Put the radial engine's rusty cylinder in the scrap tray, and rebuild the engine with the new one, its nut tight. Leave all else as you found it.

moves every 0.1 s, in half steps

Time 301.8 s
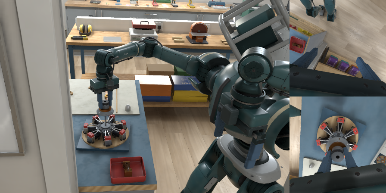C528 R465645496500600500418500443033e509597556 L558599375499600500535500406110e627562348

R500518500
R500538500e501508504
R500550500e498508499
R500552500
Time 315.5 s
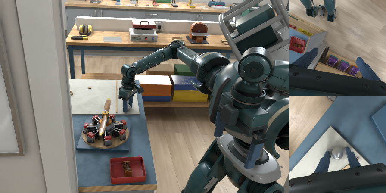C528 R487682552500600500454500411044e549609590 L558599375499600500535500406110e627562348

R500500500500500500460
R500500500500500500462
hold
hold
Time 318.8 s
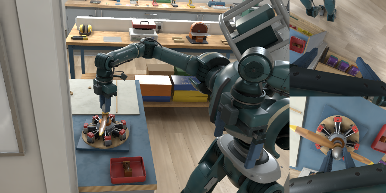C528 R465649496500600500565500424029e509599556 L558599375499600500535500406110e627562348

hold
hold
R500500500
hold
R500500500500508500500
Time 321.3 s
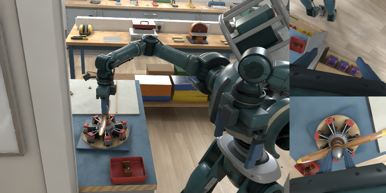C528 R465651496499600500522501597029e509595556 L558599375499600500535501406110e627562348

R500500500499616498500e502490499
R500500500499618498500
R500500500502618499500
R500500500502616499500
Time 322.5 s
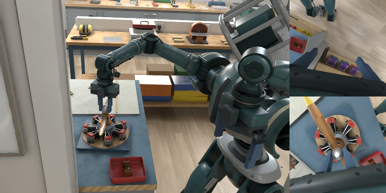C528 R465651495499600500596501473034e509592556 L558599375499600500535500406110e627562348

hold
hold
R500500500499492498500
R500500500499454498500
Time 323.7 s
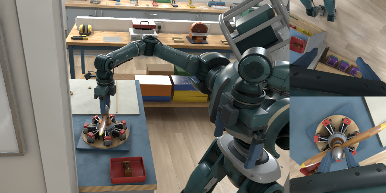C528 R465651496500600500516500599036e509595556 L558599375499600500535500406110e627562348

R500500500498390501500e500500500
R500500500498390501500
R499500498501390502500
R500502500500390500500
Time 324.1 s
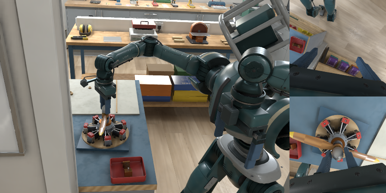C528 R465651496500600500438500578036e509596556 L558599375499600500535501406110e627562348

R500500500500390500500
R500500500498390501500e500500500
R500500500498388501500
R500500500500388500500
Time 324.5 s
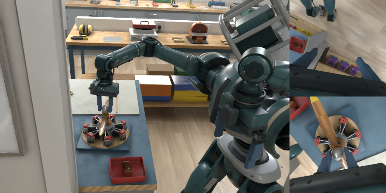C528 R465651496500600500400500506036e509597556 L558599375499600500535501406110e627562348

R500500500500390500500
R500500500500390500500
R500500500500390500500e500500500
R500500500500390500500
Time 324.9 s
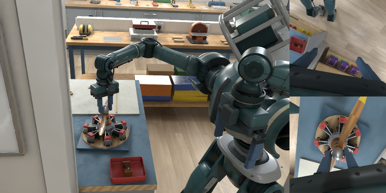C528 R465651496500600500428500431036e509598556 L558599375499600500535500406110e627562348

R500500500498390501500
R500500500498390501500
R500500500500396500464
R500500500500434500500e499496498
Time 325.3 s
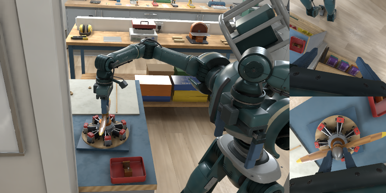C528 R465651496500600500496500400029e509599556 L558599375499600500535500406110e627562348

hold
hold
R500500500500508500500
R500500500500546500500
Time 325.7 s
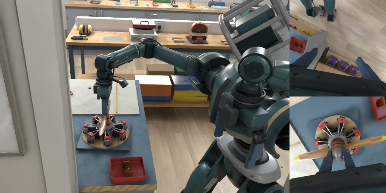C528 R465651496500600500494500400028e509598556 L558599375499600500535501406110e627562348

R500500500502588499500
R500500500502608499500
R500500500500610500500
R500500500500610500500e499494498
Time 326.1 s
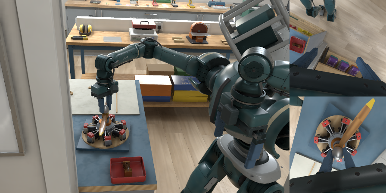C528 R465651496500600500425500434028e509599557 L558599375499600500535500406110e627562348

R500500500502612499500
R500500500502612499500
R500500500499610498500e499494498
R500500500499610498500
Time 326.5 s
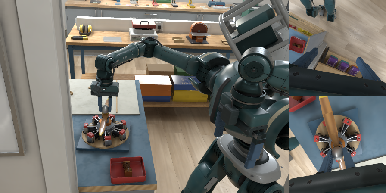C528 R465651496500600499401500512028e509597557 L558599375499600500535500406110e627562348

R500500500501612498500
R500500500501612498500
R500500500499610498500e499492496
R500500500500610500500
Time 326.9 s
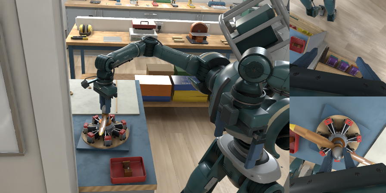C528 R465651496500600500442500581028e509596556 L558599375499600500535501406110e627562348

R500500500500612500500
R500500500499612498500
R500500500499612498500e499492496
R498500501500610500500
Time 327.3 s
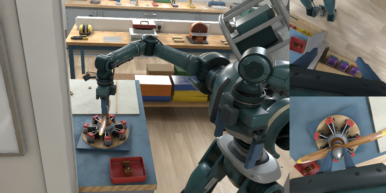C528 R465651496500600500522500598028e509595556 L558599375499600500535500406110e627562348

R498500501500610500500
R498500501500612500500
R498500501500612500500
R501500502500612500500e502490499
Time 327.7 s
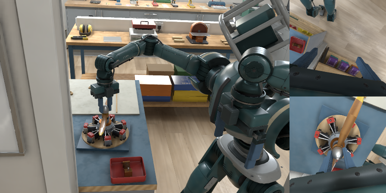C528 R465651496500600500587501549028e509595556 L558599375499600500535500406110e627562348

R501500502500610500500
R501500502499610498500
R501500502499604498500
R501500502502566499500
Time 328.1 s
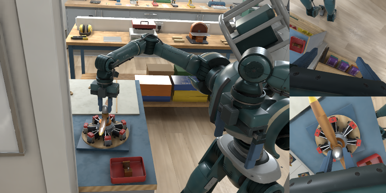C528 R465651496499600500597500475028e509593556 L558599375499600500535501406110e627562348

hold
hold
hold
R501500502500500500514
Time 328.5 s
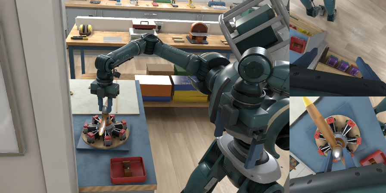C528 R465651496499600500596500471029e509593556 L558599375499600500535500406110e627562348

R501500502500500500507
R500500500
hold
R499500498500476500500
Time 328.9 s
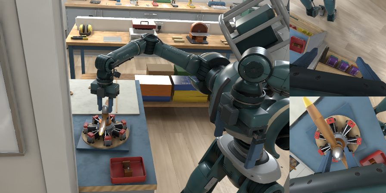C528 R465651496499600500596500473036e509593556 L558599375499600500535500406110e627562348

R500500500500430500500
R500500500500400500500e500500500
R500500500500390500500
R499500498500388500500
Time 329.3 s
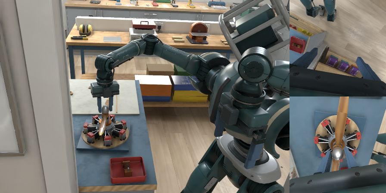C528 R465651496500600500589500545036e509594556 L558599375499600500535500406110e627562348

R500502500500390500500
R500500500500390500500
R500500500500388500500e500500500
R500500500500388500500
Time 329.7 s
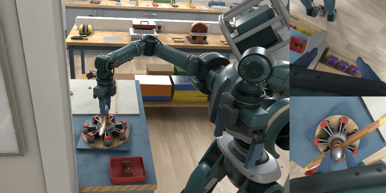C528 R465651496500600500527500596036e509595556 L558599375499600500535500406110e627562348

R500500500498390501500
R500500500498390501500
R500500500500388500500
R500500500500388500500e499498498
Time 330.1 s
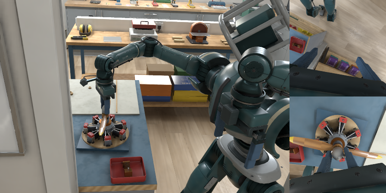C528 R465651496500600500446500584036e509597556 L558599375499600500535500406110e627562348

R500500500500390500500
R500500500498390501500
R500500500498388501500
R500500500500388500500
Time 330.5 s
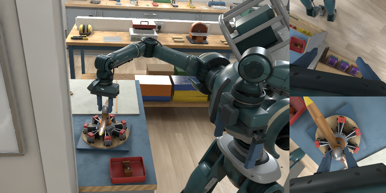C528 R465651496500600499401500517036e509597556 L558599375499600500535500406110e627563348

R500500500500390500500e500498500
R500500500500390500500
R500500500500388500500
R500500500500388500500
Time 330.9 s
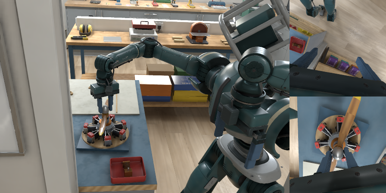C528 R465651496500600500421500438036e509598556 L558599375499600500535500406110e627562348

R500500500498390501500
R500500500498390501500e500500500
R500500500500388500500
R500500500500414500465
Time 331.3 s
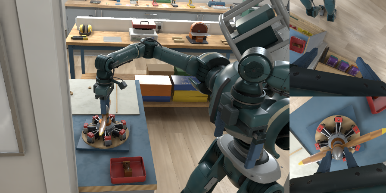C528 R465651496500600500491500400036e509599556 L558599375499600500535501406110e627562348

R500502500500458500500
hold
hold
R500500500500526500500
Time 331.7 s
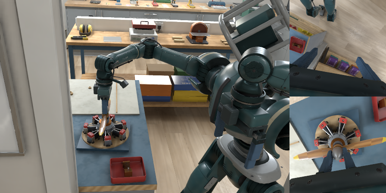C528 R465651496500600500499500400029e509599556 L558599375499600500535501406110e627562348

R500500500500570500500
R500500500500600500500
R500500500500610500500e502490501
R500500500500612500500
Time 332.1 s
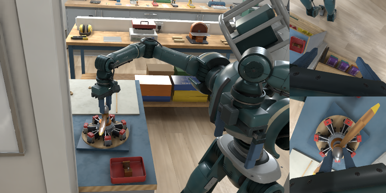C528 R465651496500600500432500427029e509598556 L558599375499600500535500406110e627562348

R500500500502612499500
R500500500502610499500
R500500500499610498500
R500500500499612498500e499494498
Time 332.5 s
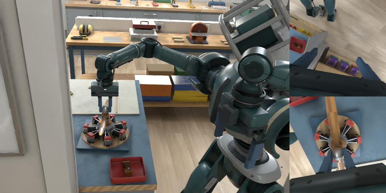C528 R465651496500600499400500501029e509598557 L558599375499600500535500406110e627562348

R500500500501612498500
R500500500501610498500
R500500500501610498500
R500500500499612498500e499492496
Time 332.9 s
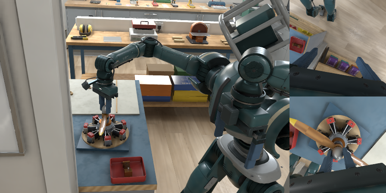C528 R465651496500600500434500575029e509597556 L558599375499600500535500406110e627562348

R500500500500612500500
R500500500500610500500
R500500500499610498500
R500500500500612500500
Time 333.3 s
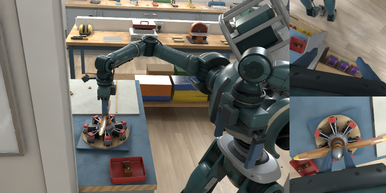C528 R465651496500600500511500599029e509596556 L558599375499600500535501406110e627562348

R500500500500612500500e502488499
R500500500499612498500
R500500500500610500500
R500500500500610500500
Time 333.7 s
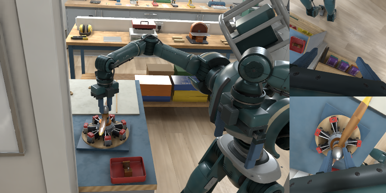C528 R465651496499600500581501559029e509594556 L558599375499600500535500406110e627562348

R500500500499612498500
R501500502502612499500
R501500502502610499500e501488498
R501500502499586498500
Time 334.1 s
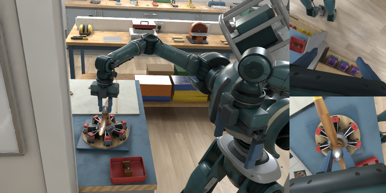C528 R465651496499600500598501482029e509593556 L558599375499600500535500406110e627562348

R501500502499542498500
hold
hold
R500500500500500500515
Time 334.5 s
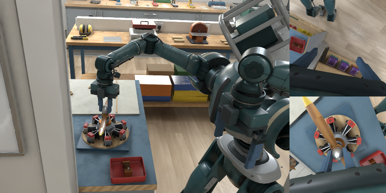C528 R465651496499600500596500472028e509593556 L558599375499600500535501406110e627562348

R501500502500500500507
R500500500499500498500
hold
R500500500500492500500
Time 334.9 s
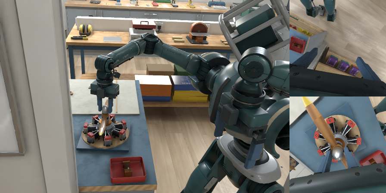C528 R465651496500600500596500472035e509593556 L558599375499600500535500406110e627562348

R500498500500454500500
R500500500500412500500
R500500500500392500500
R500500500500390500500
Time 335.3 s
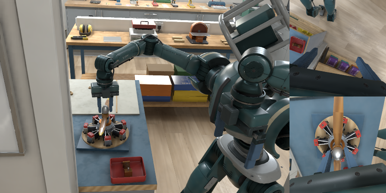C528 R465651496500600500593500536036e509594556 L558599375499600500535500406110e627562348

R500500500500390500500e500500500
R500500500500390500500
R500500500498388501500
R500500500498388501500
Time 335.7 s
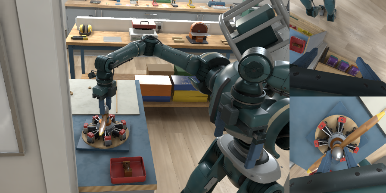C528 R465651496500600500537500593036e509595556 L558599375499600500535500406110e627562348

R500500500500390500500
R500500500500390500500e499498498
R499500498498388501500
R500498500498388501500
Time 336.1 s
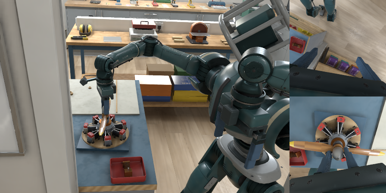C528 R465651496500600500455501589036e509596556 L558599375499600500535501406110e627562348

R501502502500390500500
R500500500500390500500
R499500498498390501500e500500500
R500500500498388501500
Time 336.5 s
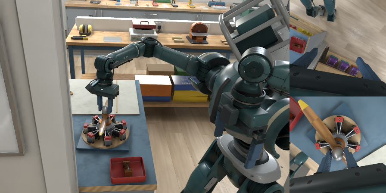C528 R465651496500600500404500528036e509597556 L558599375499600500535500406110e627562348

R500500500500388500500
R500500500500390500500
R500500500498390501500
R500500500498388501500e500500500
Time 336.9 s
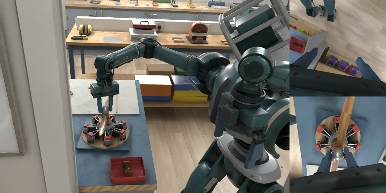C528 R465651496500600499415500447036e509598556 L558599375499600500535500406110e627562348

R500500500500388500500
R500500500500390500500
R500500500500390500500
R500500500500396500465
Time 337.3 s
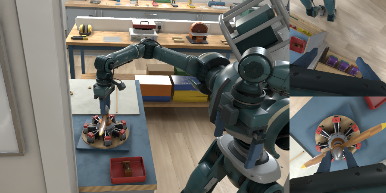C528 R465651496500600500482500402036e509599556 L558599375499600500535500406110e627562348

R500500500500436500500
R500502500500478500500
hold
R500500500500508500500e503494503
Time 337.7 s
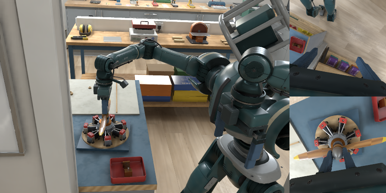C528 R465651496500600500500500400029e508600556 L558599375499600500535500406110e627562348

R500500500500546500500e503494503
R500502500500588500500
R500502500500606500500
R500502500500610500500e502490501
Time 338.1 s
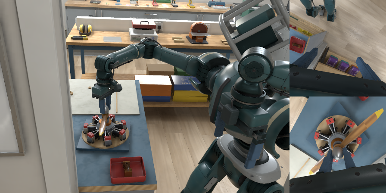C528 R465651496500600500440500420029e509599556 L558599375499600500535500406110e627562348

R500502500500612500500
R500502500502612499500
R500500500502610499500
R500502500500610500500
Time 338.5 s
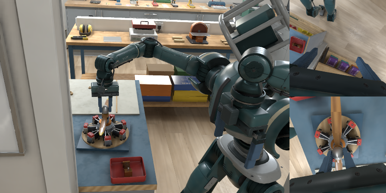C528 R465651496500600500400500490029e509598556 L558599375499600500535500406110e627562348

R500502500500612500500
R500502500501612498500e499492496
R500502500501610498500
R500502500500610500500
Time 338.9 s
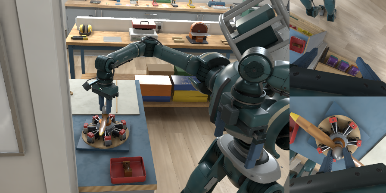C528 R465651496500600500426500567029e509597556 L558599375499600500535500406110e627562348

R500502500500612500500
R500502500499612498500
R500502500500612500500e499492496
R500502500500610500500
